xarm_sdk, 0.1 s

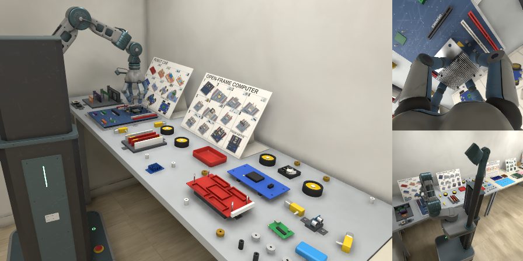R 259 -464 96, -1 -1 -100, 18 -98 0, 52, tips 0 -34 157, 48 0 157, 0 37 157, -49 0 157. Base. Camera -1236 -57 558, 82 -43 -39, -45 -89 5
arm.set_servo_cartesian([259.0, -463.5, 95.8, 179.8, 0.4, 10.1])
arm.set_gripper_position(273)
arm.move_thumb(0.0, -33.9, 157.3)
arm.move_index(48.2, 0.0, 157.1)
arm.move_middle(0.0, 36.7, 157.0)
arm.move_ring(-48.5, 0.0, 157.2)
base.move(0.0, 0.0, 0.0)

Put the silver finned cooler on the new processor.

arm.set_servo_cartesian([260.5, -463.5, 95.6, 179.8, 0.4, 10.6])
arm.set_gripper_position(196)
arm.move_thumb(0.0, -13.9, 149.6)
arm.move_index(17.1, -4.0, 147.1)
arm.move_middle(0.0, 6.7, 143.2)
arm.move_ring(-16.5, -4.0, 147.2)
